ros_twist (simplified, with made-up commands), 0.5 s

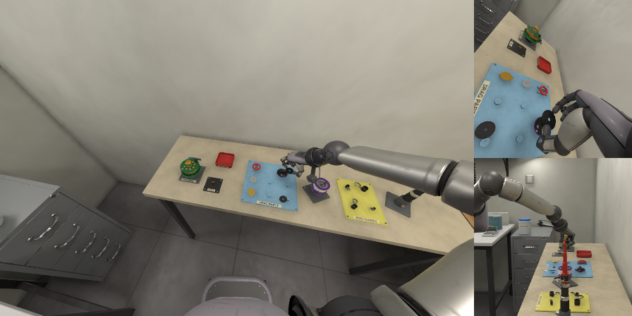R 503 -200 120, 1 0 -100, 75 66 1, 16, tips 14 19 91, 14 58 92, 6 38 53, -9 35 47. Base. Camera 129 -1 621, 66 1 -75, 2 -100 0

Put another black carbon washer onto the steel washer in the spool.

twist: {linear: {x: -0.036, y: -0.195, z: -0.011}, angular: {x: -0.01, y: 0.00, z: 0.12}}
gripper: {position: 0.001}
thumb: {thumb_x: 0.000, thumb_y: 0.000, thumb_z: 0.000}
index: {index_x: 0.000, index_y: 0.000, index_z: 0.000}
middle: {middle_x: 0.000, middle_y: 0.000, middle_z: 0.000}
ring: {ring_x: 0.000, ring_y: 0.000, ring_z: 0.000}
cmd_vel: {linear: {x: 0.000, y: 0.000}, angular: {z: 0.000}}
